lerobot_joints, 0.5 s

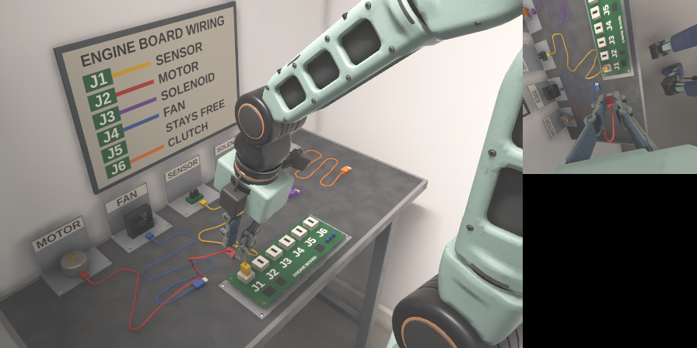R joints 24 -6 9 139 1 31 -96, 371 -93 179, 27 -8 -96, -95 17 -27, 17. Torso joints 326. Camera 68 354 694, 41 -71 -57, -87 -49 -1
{"j1.pos": 24.4, "j2.pos": -5.9, "j3.pos": 8.9, "j4.pos": 138.9, "j5.pos": 1.5, "j6.pos": 30.9, "j7.pos": -96.4, "grip.pos": 12, "t1.pos": 325.8}

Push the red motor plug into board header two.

{"j1.pos": 34.3, "j2.pos": 12.4, "j3.pos": -7.2, "j4.pos": 121.6, "j5.pos": 28.2, "j6.pos": 50.2, "j7.pos": -138.8, "grip.pos": 0, "t1.pos": 325.8}
